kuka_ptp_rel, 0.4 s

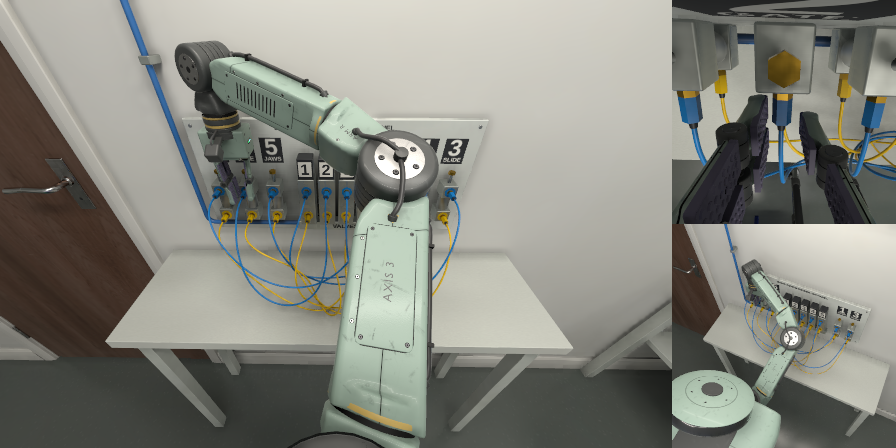R joints 19 117 -81 75 113 -104 60, 741 214 258, 3 0 -100, 1 -100 0, 23. Torso joints 593. Base. Head 0 38. Camera 243 0 556, 79 0 -61, 0 -100 0

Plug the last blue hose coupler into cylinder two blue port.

PTP_REL {A1 12.85, A2 2.30, A3 8.75, A4 12.21, A5 2.74, A6 -0.87, A7 -0.88}
SET_torso({t1 1.6})
